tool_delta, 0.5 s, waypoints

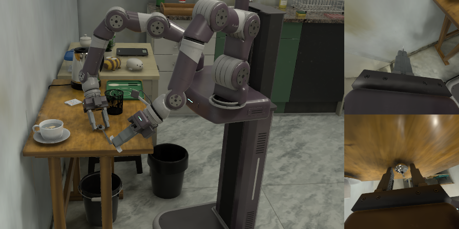R -263 744 1494, 30 77 -56, 88 0 48, 45. L -143 599 1102, -77 61 -15, 27 54 80, 0. Base. Camera 1512, 2 41 91, 100 -4 0

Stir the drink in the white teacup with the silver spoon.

R477500485500518500501 L501500499500500500500 B500500500
